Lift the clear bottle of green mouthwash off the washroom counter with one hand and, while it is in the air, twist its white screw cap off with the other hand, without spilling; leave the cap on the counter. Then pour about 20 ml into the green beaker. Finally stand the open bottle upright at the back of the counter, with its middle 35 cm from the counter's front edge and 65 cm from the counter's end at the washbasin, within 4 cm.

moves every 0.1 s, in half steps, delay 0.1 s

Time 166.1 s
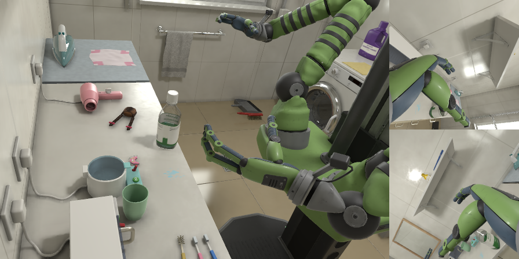C534 R556570535473486405405488528118t515472641i523610644m506610644e665534545 L540578378470485594595482527118t515527641i523390644m506390644e649524358

hold
R499500498503500498500
R495504499507500496500
R488508495517502490500
R480514491529504485500
R469522483542504477500
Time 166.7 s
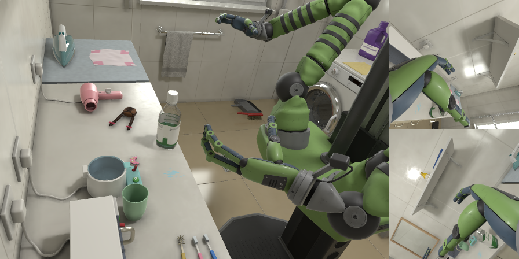C534 R555571535473491404405489528118t515472641i523610644m506610644e665533543 L540579378470485594595482527118t515527641i523390644m506390644e649524357

R462528479551506472500
R453532476558506468500
R450536474562506468500
R444538473562504468500
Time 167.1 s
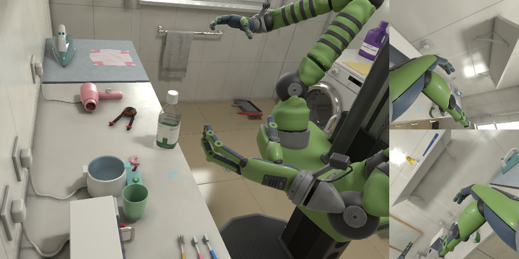C534 R550576532471516405404494528118t515472641i523610644m506610644e664530536 L540579378470485594595482527118t515527641i523390644m506390644e649524357

R440542470562504468500
R433548470562504468500
R427554467562504468500
R420562464564502467500
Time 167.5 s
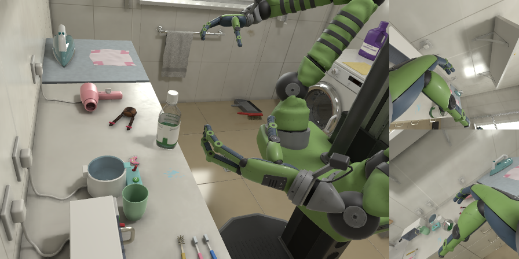C534 R542585528476550417404502529118t515472641i523610644m506610644e659525528 L540579378470485594595482527118t515527641i523390644m506390644e649524357

R411570460564500467500
R403578458561498469500
R396588455556494469500
R392594455550492470500e342468489
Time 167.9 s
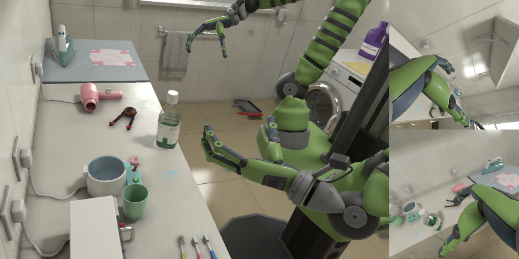C534 R529597523488578439405509531118t515472641i523610644m506610644e645519523 L540579378470485594595482527118t515527641i523390644m506390644e649524357

R388598457540488474500e329478511
R390598460527486475500e326494548
R395594465510484478500 L503498501
R403592469496482481500
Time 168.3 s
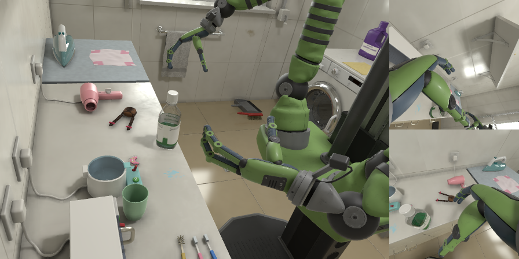C534 R513612518504591460406517529118t515472641i523610644m506610644e620515523 L540579378470485594594482527118t515527641i523390644m506390644e649524358

R408594474480482491500
R417596475469484502500
R436590475461488516500e404582655
R458582476458494527500e439592655
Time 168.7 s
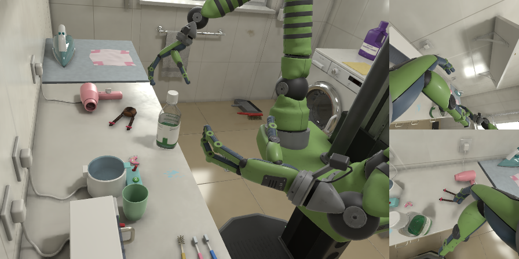C534 R499627513515588456405526519118t515472641i523610644m506610644e596522545 L540579378470485594595482527118t515527641i523390644m506390644e649524358

R483564480456498531500e476604663
R505546485456502531500e506620675 L503498501
R521530488455502527500e528640681
R538520486454504525500
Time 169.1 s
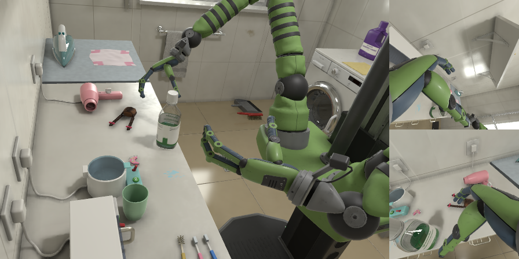C534 R494639508505576435402515510118t515472641i523610644m506610644e589542575 L540579378470485594595482527118t515527641i523390644m506390644e649524358

R554514484452504521500
R565508480452506521500
R573504478451506520500
R572502476453508519500
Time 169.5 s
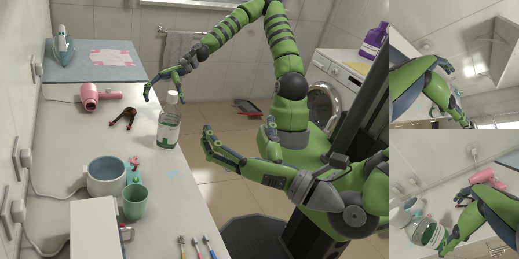C534 R499640505497560420401507510118t515472641i523610644m506610644e596562595 L540579379470485594595482527118t515527641i523390644m506390644e649524358

R560500480460506515500
R545498485471504510500
R527498491
hold
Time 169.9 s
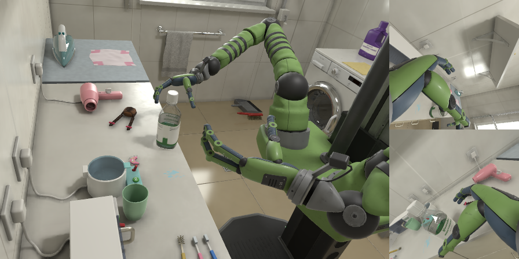C534 R508640501489541409401501512118t515472641i523610644m506610644e608591609 L540578379470485594595482527118t515527641i523390644m506390644e649524358

hold
hold
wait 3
R502498499
hold
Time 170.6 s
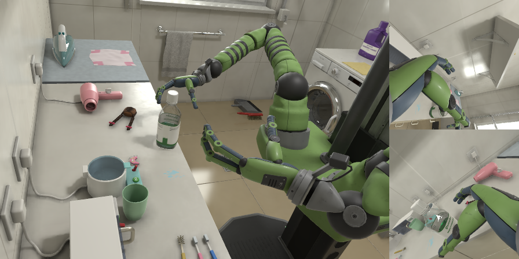C534 R510640501489538408401500512118t515472641i523610644m506610644e610595610 L540578379470485594595482527118t515527641i523390644m506390644e649524358

hold
R501502490
R499510479
R497524460498500501500
R494534443
R492542428
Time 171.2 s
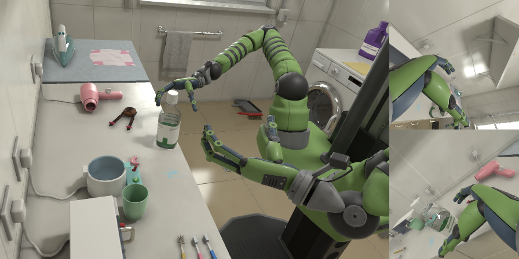C534 R510642497489537408401500512118t515472641i523610644m506610644e607596610 L540578379470485594595482527118t515527641i523390644m506390644e649524358

R491544422
R491542422501502502500
R493540425
R494532436e431560485
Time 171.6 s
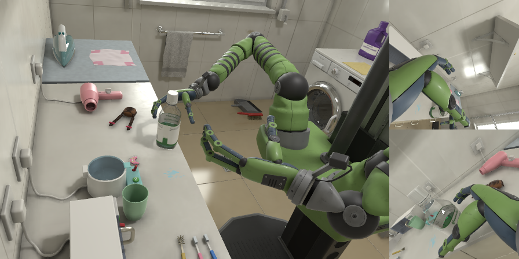C534 R508648486488537408401500513118t515472641i523610644m506610644e595607610 L540579379470485594595482527118t515527641i523390644m506390644e649524358

R496526446t500503501i500497500m500497500e442548485
R496516463t500504502i500495500m500495500e462536490
R499510475i500495500m500495500
Rt500506501i500495500m500495500
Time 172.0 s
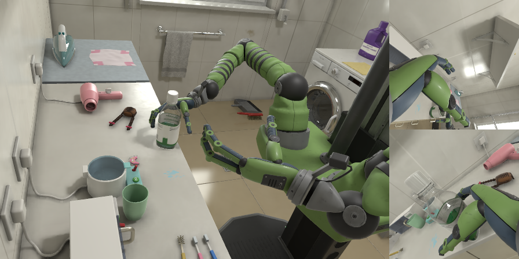C534 R507652478488537408401499513117t515475642i523606644m506607644e585616608 L540578379470485594595482527118t515527641i523390644m506390644e649525358

Ri500499500m500499500
Rt500508503i500494501m500497500
Rt500501500i500498500
Rt500503499i500496500m500495500
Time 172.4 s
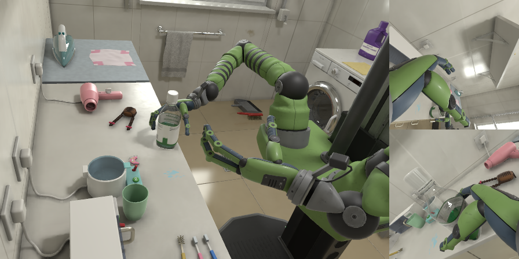C534 R507653477488537408401499513105t515482644i523601644m506603644e584618607 L540579378470485594595482527118t515527641i523390644m506390644e649524357

Rt500500498i500497499m500495500
Rt500502499i500496500m500495500
Rt499502502i500495500m500495500
Rt500507500i500495500m500495500
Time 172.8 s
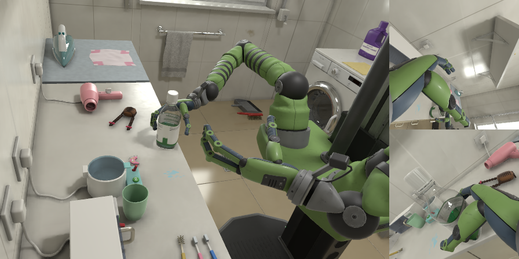C534 R507653477488537408401499513098t516484643i523597644m506597644e584618607 L540579378470485594595482527118t515527641i523390644m506390644e649524357

Ri500495500m500495500
Ri500501500m501500500
Ri500501500m500501500
Rt500502498i500502500
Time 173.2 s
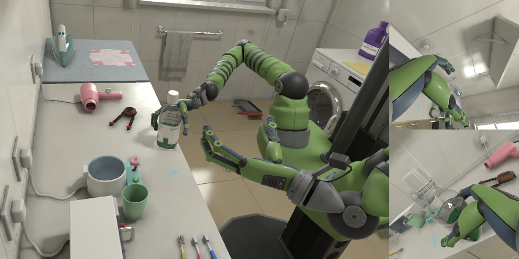C534 R507653477488537408401499513093t515487644i523595644m506595644e584618607 L540579378470485594595482527118t515527641i523390644m506390644e649524357

Rt500503500i500499500m500499500
Rt500512506i499489500m500493499
Rt500524507i499480499m500488499
Rt500532505i499476498m500486498
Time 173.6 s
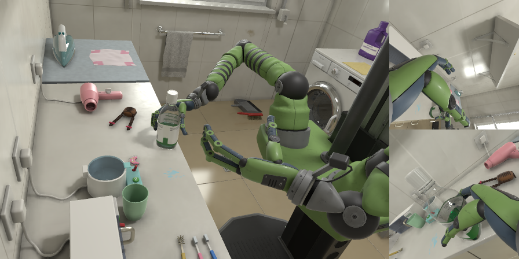C534 R507653477487537408401499513086t515492646i523593644m506594644e584618607 L540579378470485594595482527118t515527641i523390644m506390644e649524357

Rt501527503i499477498m500487498
R502498499t501524502i498476498m499485498
Ri498475497
Rt501521501
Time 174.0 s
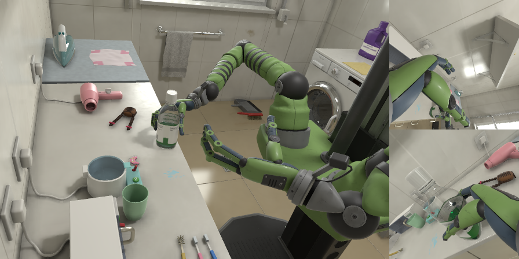C534 R507653477487537408401499513079t515500648i523594644m506594644e584618607 L540579379470485594595482527118t515527641i523390644m506390644e649524357

hold
hold
R502496499 L499498503497504502500t500495502i500505500m500506500
R502494499t502523503 L496498509494510506500t500490502i500511500m500511500
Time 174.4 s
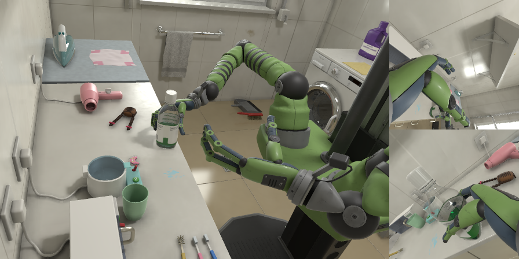C534 R507653477487537408401499513082t514497647i523594644m506595644e584618607 L540579379470485594595482527118t515527641i523390644m506390644e649524357

R502486499 L491496520487520510500t500489502i500512500m500512500
R502476496 L487496529481530516500t500491503i500512500m500512500
R502466492500498500500 L482494541473540521500t500490500i500512500m500512500
R499462487501496502500 L479494547469548526500i500512500m500512500
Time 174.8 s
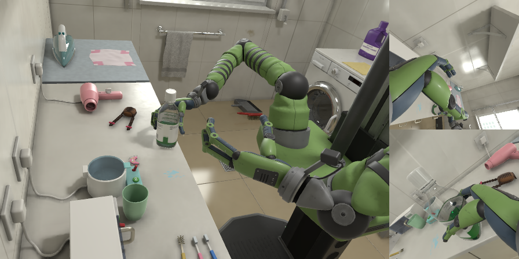C534 R507651476487537408401500513081t514498647i522594644m506595644e584616607 L539578382481491598598489518095t515516645i523405644m506405644e646525356

R498458480500490504500 L476494554466552529500t500495498i500512500m500512500
R495458473502486508500 L477494555465554530500t500495500i500510500m500511500
R495460464503478512500 L478494557466554532500t500492499i500505500m500505500
R491462454504474514500 L478494557468554533500t500490500i500503500m500503500
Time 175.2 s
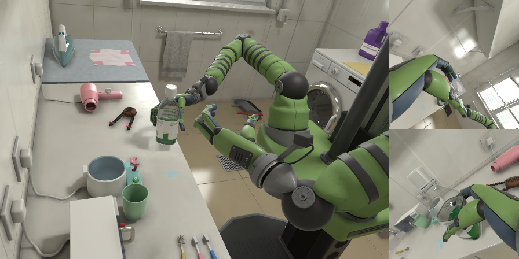C534 R506645472492538408400497507081t514498647i522594644m506595644e579609605 L536579391512510599599506488071t515506644i523420644m506421644e633529351

R489468446503470517500 L478496557469554535500t500493501
R489472442504468519500 L478498557469556535500
R489476439504466519500 L479498559470556536500t500496500i500501500
R488478437504466519500 L479498559472556535500t500501500
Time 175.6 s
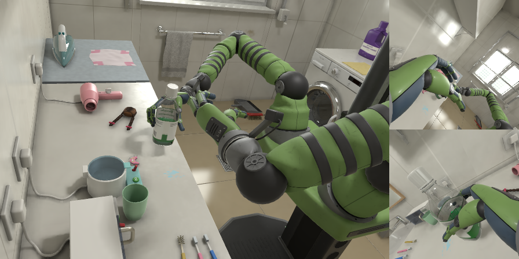C534 R505641465503539408401489492081t515498647i522594644m506595644e573607602 L534580398533528590590517461063t515500645i523421644m506421644e624532351

R488478437504468519500 L479498559473554537500t500496501i500504500m500502500
R487478435504468519500 L477498560473554537500t500498500i500501500m500501500
R487478435506468518500t501521502i499474497 L477498560474554539500t500496501i500502500m500501500
R489478434506468518500 L478500562476554538500t499500500i500498500m500499500
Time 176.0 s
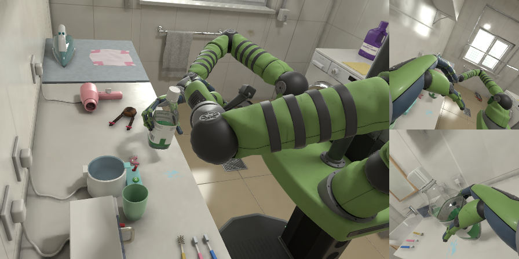C534 R503638455515541410405480475081t515498647i522594644m506595644e562605597 L531581406550549572571525434059t515497646i523424644m506423644e612536353

R489478434506468518500 L477500563477556539500
R489478434504468519500 L477500563477556539500t500501499
R490478436504468519500 L475500564478556541500
R488478437504468519500 L473502565480556540500
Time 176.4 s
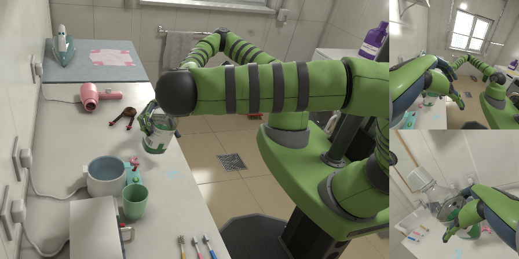C534 R502636446526546415413473458082t514497646i522594644m506594644e552602588 L527582415556567548542527413060t515497645i523422644m506422644e599541359

R489478439503468517500 L472502566480556540500
R491478442504472514500 L470502567480556540500
R493482449504476514500t501521503 L467504566481556542500
R496484458503480512500 L466508569482554541500
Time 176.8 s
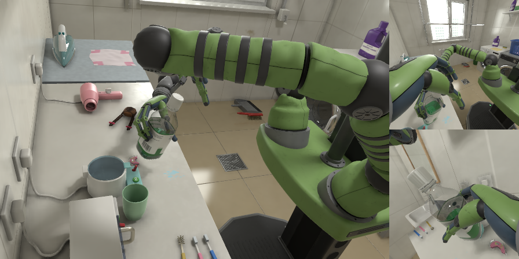C534 R501633437536550421424467444082t514497646i522594644m506594644e543600579 L522584423551583523509522403059t515496645i523422644m506422644e587546369

R497486467502484511500 L465512567483552538500
R497488476 L465518563485548534500e441550600
R499492487500494504500 L471518550488538526500
L479516536491528520500
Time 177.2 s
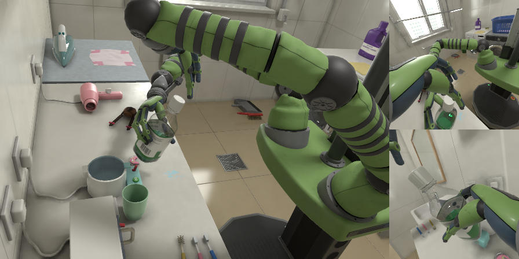C534 R500632432540552425431464437081t514498647i522594644m506594645e538599573 L514587433535594502476511404059t515496645i523422644m506422644e576553387

L489510521
hold
R503496498 L501502502499504503500
hold
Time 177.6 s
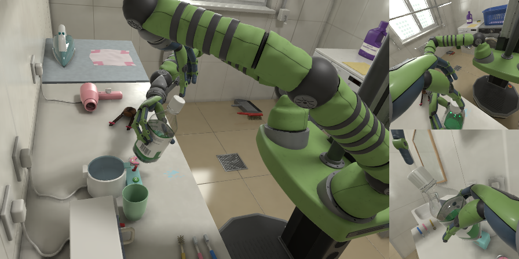C534 R500632432541553425431464437081t514498647i522594644m506594645e537599572 L512588436531595497469507405059t515496645i523422644m506422644e574555392

hold
hold
hold
hold
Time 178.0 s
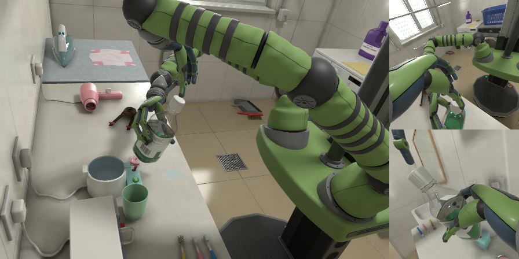C534 R500632432541553425431464437081t514498647i522594644m506594645e537599572 L512588436530595497468507405059t515496645i523422644m506422644e573555392

hold
R503496498 L506496499
hold
hold
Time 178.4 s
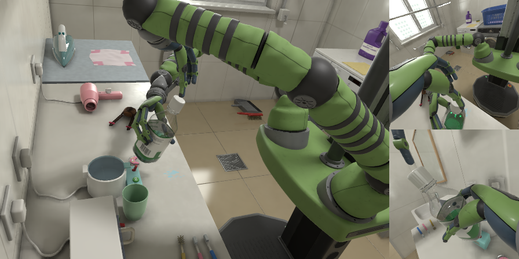C534 R500632432541553425431464437081t514498647i522594644m506594645e537599572 L512588436530595497468507405059t515496645i523422644m506422644e573555392

L505498497
hold
Rt501519502i499474497m501484498
hold
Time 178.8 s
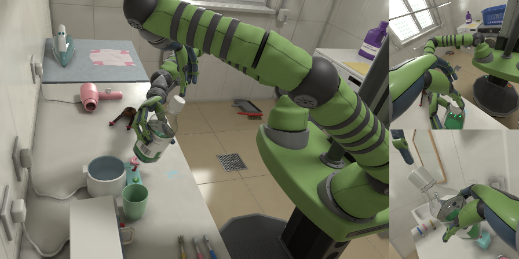C534 R500632431541553425431464437081t514498647i522594644m506594645e537599572 L513588436530595497468507405059t515496645i523422644m506422644e574555392

hold
Le493512492
Le489518486
Le485524479
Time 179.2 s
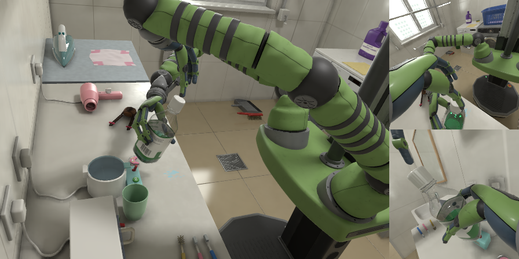C534 R500632431541553425431464437083t514496646i523594644m506594645e537599572 L513588436530595497468507406059t515496645i523422644m506422644e574555391

Le484526477
Le485528479
Le483528480
Le484530481
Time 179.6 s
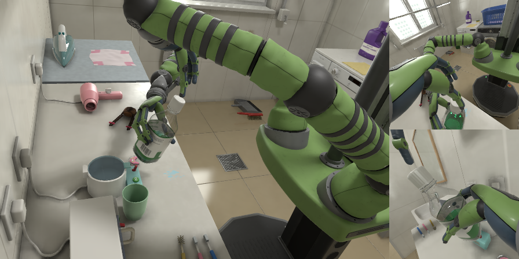C534 R500632431540553425431464437083t514496646i523593644m506594645e537599572 L513588435530595497468507405059t515496645i523422644m506422644e572558388

Le483530482
Le484532484
hold
Le487524494
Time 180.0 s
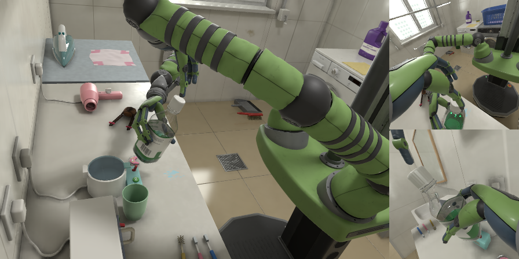C534 R500632431540553425431464437083t514496646i523593644m506594645e537599572 L513588435530595497468507405059t515496645i523422644m506422644e570562384

hold
hold
hold
hold
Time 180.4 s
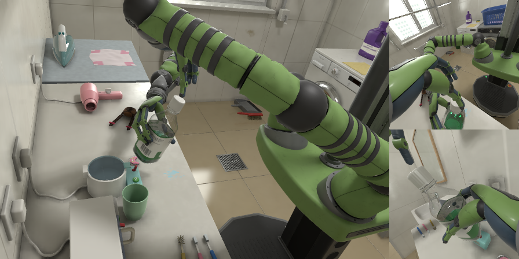C534 R500632431541553425431464437083t514496646i523593644m506594645e537599572 L513588435530595497468507405059t515496645i523422644m506422644e569565383

hold
Rt502520503m500485498 L501506495
L498514489504500502500
L494528485
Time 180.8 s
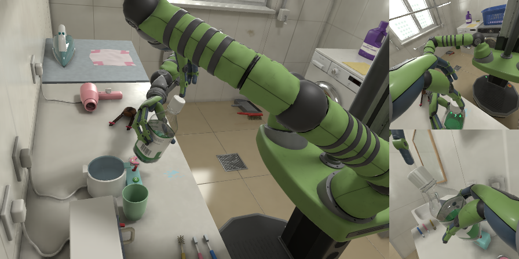C534 R500632431541553425431464437083t515496646i523593644m506594645e537599572 L512589435530595497468507405059t515496645i523422644m506422644e569565383

L489538481507500503500
L486546485
L486548488
L487542494
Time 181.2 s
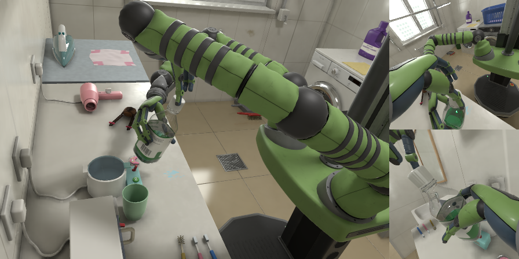C534 R500632431541553425431464437083t515496646i523593644m506594645e537599572 L510594433529596500468509406059t515496645i523422644m506422644e568567380

L490536494
L493522497
hold
hold
